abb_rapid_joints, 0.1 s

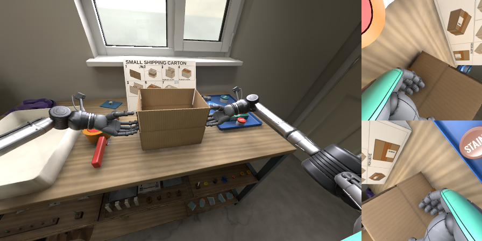R joints 66 51 -44 60 128 -81 73, 618 -257 114, -4 98 17, 34 17 -92, 61, tips 15 9 124, 22 85 126, 3 85 126, -12 85 122, -27 87 109. L joints 79 45 -71 79 133 -51 84, 619 53 120, -6 -98 17, -35 18 92, 60, tips 14 -9 124, 22 -85 125, 4 -84 125, -13 -85 122, -28 -87 109. Torso joints 161. Base. Head -14 25. Camera 194 -23 433, 75 -22 -62, -24 -97 6
T_ROB_R: MoveAbsJ [65.7,51.1,-44.2,59.8,127.9,-80.9,72.7], vmax, fine, tool0;
T_ROB_R: g_MoveTo 60.8;
T_ROB_R: Set_thumb [14.9,8.9,124.0];
T_ROB_R: Set_index [22.0,84.8,125.8];
T_ROB_R: Set_middle [3.3,84.7,125.8];
T_ROB_R: Set_ring [-12.4,84.7,121.6];
T_ROB_R: Set_little [-27.3,87.0,109.2];
T_ROB_L: MoveAbsJ [78.6,45.4,-71.3,79.2,133.2,-51.2,84.2], vmax, fine, tool0;
T_ROB_L: g_MoveTo 60.4;
T_ROB_L: Set_thumb [14.5,-9.3,124.1];
T_ROB_L: Set_index [21.7,-85.0,125.3];
T_ROB_L: Set_middle [3.9,-84.4,125.1];
T_ROB_L: Set_ring [-12.5,-84.6,121.5];
T_ROB_L: Set_little [-27.6,-86.8,109.2];
Set_torso [161.0];
Set_base [0.0,0.0,0.0];
Set_head [-14.1,25.3];

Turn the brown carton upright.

T_ROB_R: MoveAbsJ [65.6,49.0,-44.6,57.7,127.9,-82.1,71.3], vmax, fine, tool0;
T_ROB_R: g_MoveTo 61.8;
T_ROB_R: Set_thumb [14.9,9.0,124.0];
T_ROB_R: Set_index [20.9,87.5,125.7];
T_ROB_R: Set_middle [4.3,83.7,125.8];
T_ROB_R: Set_ring [-12.4,84.1,121.6];
T_ROB_R: Set_little [-27.2,87.0,109.2];
T_ROB_L: MoveAbsJ [76.9,43.6,-70.8,77.9,134.0,-51.0,82.6], vmax, fine, tool0;
T_ROB_L: g_MoveTo 64.0;
T_ROB_L: Set_index [21.0,-83.8,125.4];
T_ROB_L: Set_middle [5.3,-92.2,127.2];
T_ROB_L: Set_ring [-12.5,-84.7,121.5];
T_ROB_L: Set_little [-27.8,-87.3,109.2];
Set_base [0.0,-0.1,0.0];
